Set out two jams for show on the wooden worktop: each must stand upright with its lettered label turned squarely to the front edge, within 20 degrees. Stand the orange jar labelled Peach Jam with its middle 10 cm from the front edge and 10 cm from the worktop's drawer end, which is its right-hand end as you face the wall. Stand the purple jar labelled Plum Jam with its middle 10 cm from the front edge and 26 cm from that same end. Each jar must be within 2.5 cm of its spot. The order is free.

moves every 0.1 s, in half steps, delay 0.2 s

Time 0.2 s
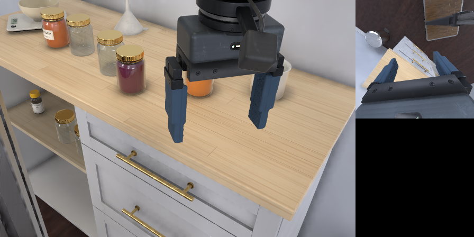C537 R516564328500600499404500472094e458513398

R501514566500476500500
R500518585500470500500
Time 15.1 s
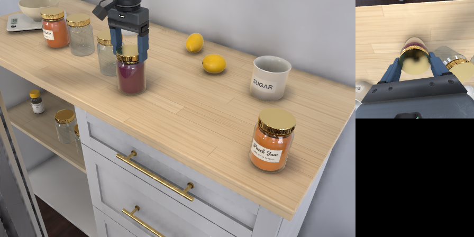C537 R473606458500600500413500549072e386540435

R499482497
R499470497
R501458498
R501456498
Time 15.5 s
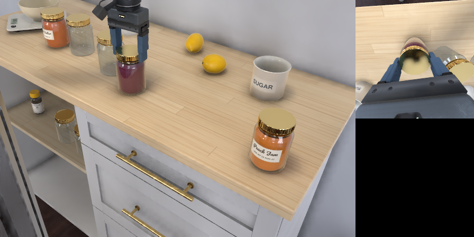C537 R473604458500600500413500549072e386539435

R501468498
hold
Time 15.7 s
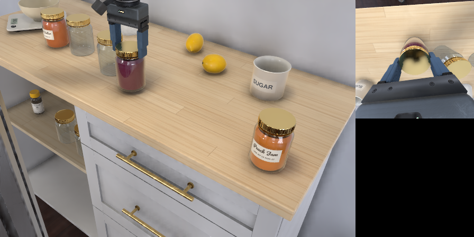C537 R473601458500600500413500548072e386537434

hold
hold
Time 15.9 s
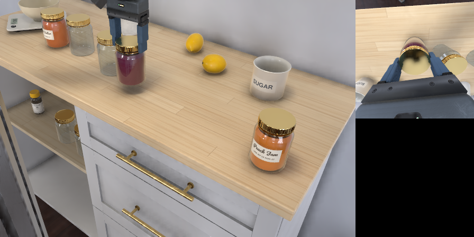C537 R473599458500600500413500549072e386536434

hold
R499492497
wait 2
R505492491500488500500
R515492482500476500500
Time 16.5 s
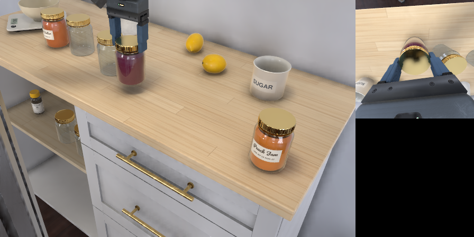C537 R473599458500600500413500548072e386537434

R532494467500460500500
R544494457500444500500
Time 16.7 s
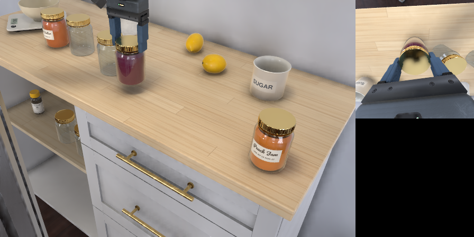C537 R474599457500600500410500543072e387536434

R551494449500432500500
R555492446501424498500
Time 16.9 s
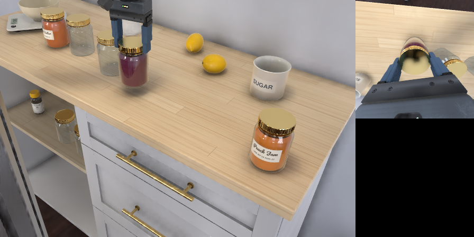C537 R478599453500600500404500528072e391536434

R558492443501422498500
R558492443500422500500
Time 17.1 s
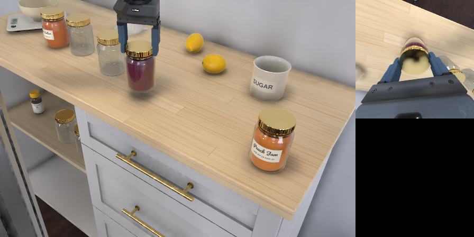C537 R483599448500600500400500502072e395535434

R558494443500422500500
R555494444500422500500
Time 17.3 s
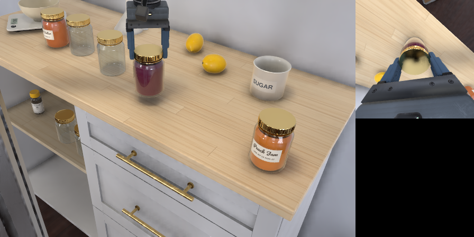C537 R490599442500600500404500473072e401534433

R555494444500422500500
R557492445500422500500
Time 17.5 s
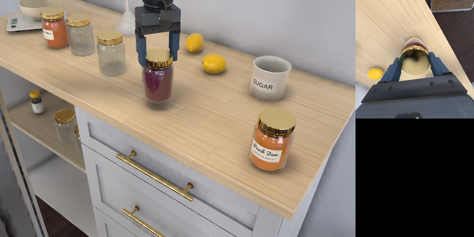C537 R497599435500600500419500441072e407533432

R558492443503422499500
R558494443503422499500
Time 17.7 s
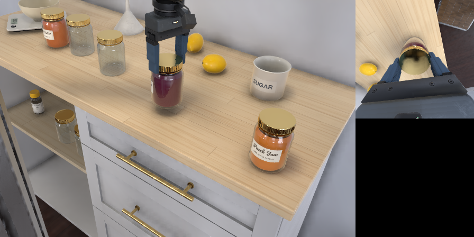C537 R503599429500600499439499420072e413532430

R556494442500422500500
R555494444500422500500
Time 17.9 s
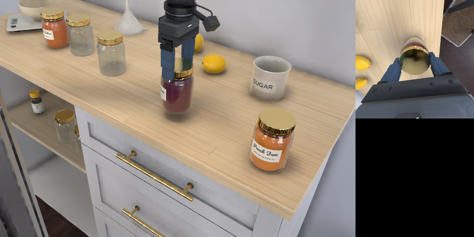C537 R510599423500600500465500407072e420531428

R552494447501426498500
R547498454501434498500
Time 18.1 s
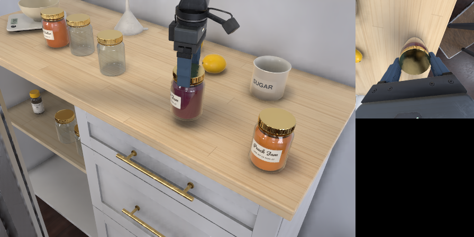C537 R514600419500600500485500401072e426530426

R534510466500452500500
R519520477500470500500
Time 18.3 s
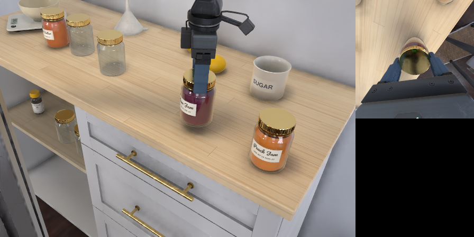C537 R521600412500600500517500402072e432530423

R506520489500486500500
R502514494
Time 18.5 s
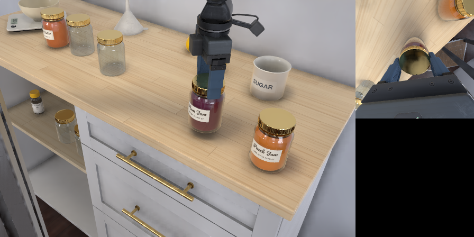C537 R523603410500600500529500404072e435531422

R500504496
hold
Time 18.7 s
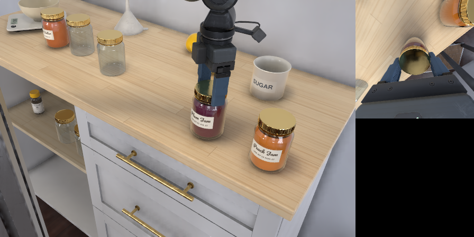C537 R524605410500600500531500405072e435533422

hold
R499492497
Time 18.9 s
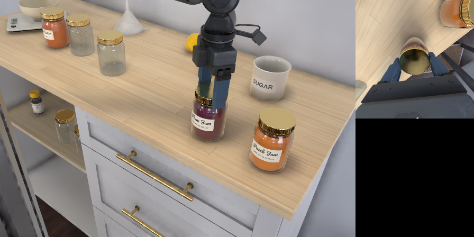C537 R524605410500600500531500405072e435533422

hold
hold
hold
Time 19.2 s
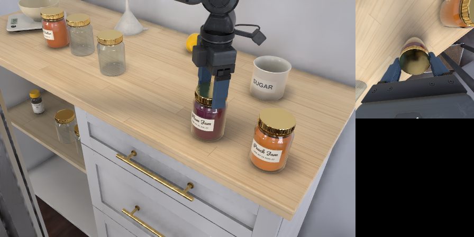C537 R524605410500600500531500405072e435533422

R499496497501500498522
hold
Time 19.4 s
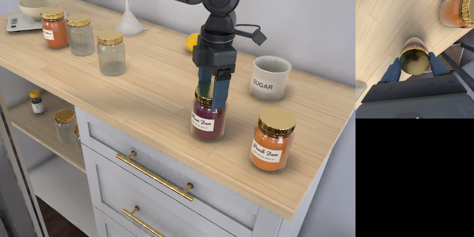C537 R524605410500600500531500405072e435533422

hold
hold
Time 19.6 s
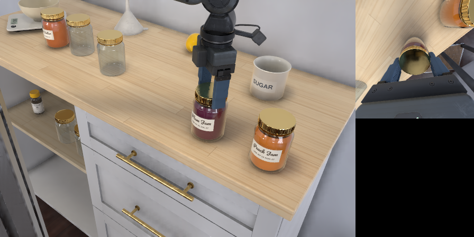C537 R524605410501600500531500405075e435533422

hold
hold
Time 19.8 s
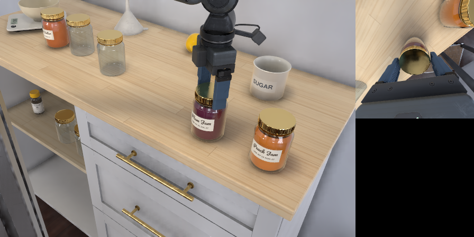C537 R524605410501600500531500405093e435533422

hold
R499488497
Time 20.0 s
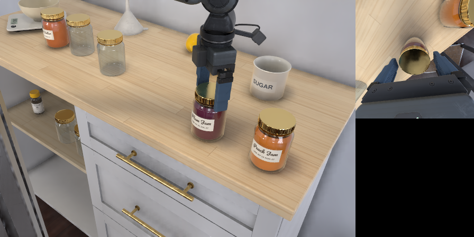C537 R524605410501600500531500405094e435533422

R499474497
R495448496
R491422495
